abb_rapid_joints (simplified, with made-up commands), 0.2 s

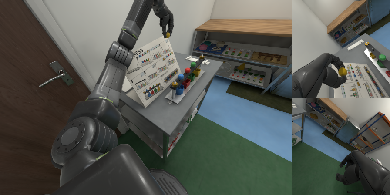R joints 106 65 -47 100 -100 108 -151, 470 -373 320, 0 -1 -100, 100 0 0, 12, tips 14 28 125, 15 66 126, 6 43 74, -10 41 66, -22 39 60. L joints 107 48 -48 53 56 -93 6, 625 500 291, 0 0 -100, -98 -21 0, 20, tips 15 -29 124, 24 -65 125, 6 -64 125, -10 -43 56, -22 -42 51. Torso joints 185. Base. Head 50 41. Camera 127 65 467, 37 58 -72, 76 -64 -12
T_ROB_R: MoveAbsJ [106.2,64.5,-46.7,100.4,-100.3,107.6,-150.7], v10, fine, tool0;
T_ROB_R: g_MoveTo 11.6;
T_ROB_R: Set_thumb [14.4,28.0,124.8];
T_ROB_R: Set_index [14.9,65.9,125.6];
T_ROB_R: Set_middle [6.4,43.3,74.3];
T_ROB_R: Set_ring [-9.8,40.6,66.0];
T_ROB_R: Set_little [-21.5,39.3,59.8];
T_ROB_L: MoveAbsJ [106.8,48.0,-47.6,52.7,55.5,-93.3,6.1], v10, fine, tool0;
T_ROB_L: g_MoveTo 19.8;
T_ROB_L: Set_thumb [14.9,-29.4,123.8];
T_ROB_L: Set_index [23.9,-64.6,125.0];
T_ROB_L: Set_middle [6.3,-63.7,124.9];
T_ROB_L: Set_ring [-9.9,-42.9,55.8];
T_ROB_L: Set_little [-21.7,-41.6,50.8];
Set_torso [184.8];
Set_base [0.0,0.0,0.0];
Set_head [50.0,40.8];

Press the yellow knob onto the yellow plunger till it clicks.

T_ROB_R: MoveAbsJ [106.4,64.4,-46.7,100.3,-100.2,107.7,-150.6], v10, fine, tool0;
T_ROB_R: Set_thumb [14.5,27.9,124.8];
T_ROB_R: Set_index [14.8,65.7,125.6];
T_ROB_R: Set_middle [6.3,43.3,74.1];
T_ROB_R: Set_little [-21.0,39.1,59.1];
T_ROB_L: MoveAbsJ [104.0,43.4,-48.5,51.6,54.0,-89.5,9.9], v300, fine, tool0;
T_ROB_L: g_MoveTo 4.4;
T_ROB_L: Set_thumb [16.9,-49.4,117.8];
T_ROB_L: Set_index [22.2,-54.4,122.0];
T_ROB_L: Set_middle [5.9,-53.6,120.8];
T_ROB_L: Set_ring [-10.0,-43.2,55.7];
T_ROB_L: Set_little [-21.2,-41.2,51.2];
Set_head [49.9,40.8];
